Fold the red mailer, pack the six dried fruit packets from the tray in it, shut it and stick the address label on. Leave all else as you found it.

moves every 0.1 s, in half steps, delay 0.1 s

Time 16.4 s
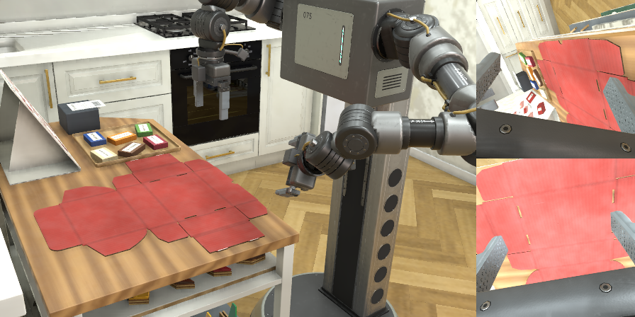C524 R482607572500600500555500417110e456524625 L526626530472552581470575441110e609579470

L474504525460544522500e404446496
L476504513459546519500e408432501
L480502502459544519500e416426504
L484500490458542517500e425424509
L487498483459540515500e432418512
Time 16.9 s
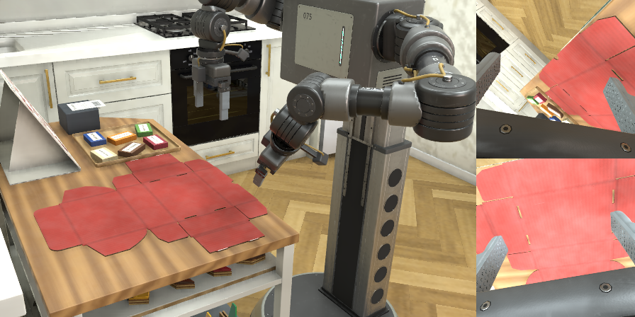C524 R482607572500600500555500417110e456524625 L520627536489574567435545439110e586566469

L490496475460538511500e439420517
L490492467461536509500e446420521
L491488459459534509500e454424522
L492484457461530508500e459426526
L494484456464528506500e467428527
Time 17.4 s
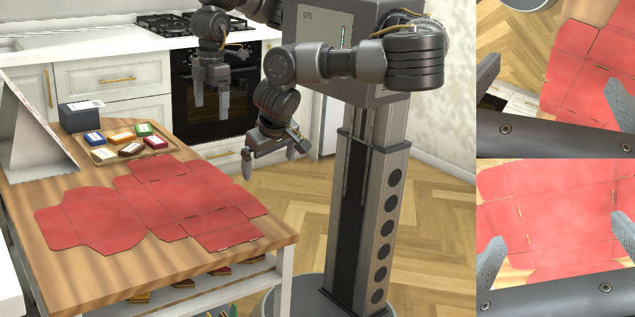C524 R482607572500600500555500417110e456524625 L517625529498592540413518453110e572546474

L494482456467524503500e471430528
L494480456470522502500e479438524
L496478458473520503500e482444526
L496478463476516502500e488452521
L499480468478512501500e488460521
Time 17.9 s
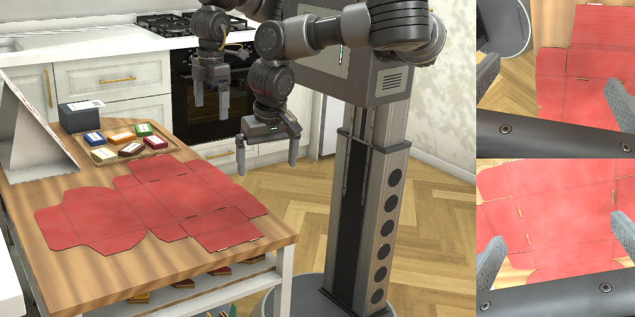C524 R482607572500600500555500417110e456524625 L515621518500599514405504469110e566530480

L499484472483510500500e490468518
L499488478487508500500e493476513
L498490487492506499500e497484508
Le498492506
hold
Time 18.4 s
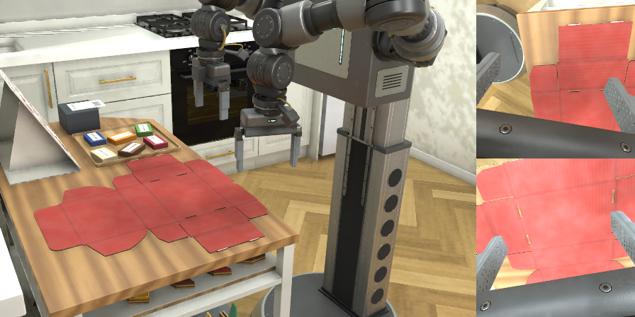C524 R482607572500600500555500417110e456524625 L515617512500600501403500477110e564523483

L500500500
hold
hold
R483508505500534500493e504480508
R468516508500568500485e505466517
R456520510500586500500e497480520
